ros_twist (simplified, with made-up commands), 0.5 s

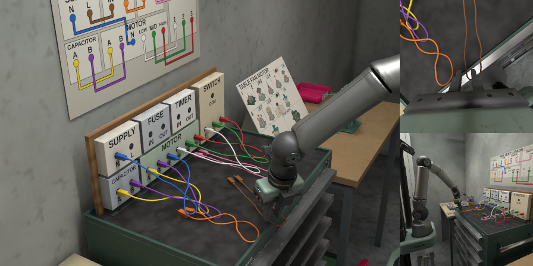R 412 104 1000, 22 -14 -97, -56 -83 0, 22. Camera -6 1069 1732, 49 -76 -43, -85 -53 -3

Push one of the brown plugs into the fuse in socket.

twist: {linear: {x: 0.140, y: -0.093, z: 0.075}, angular: {x: -0.17, y: -0.26, z: 0.05}}
gripper: {position: 0.022}
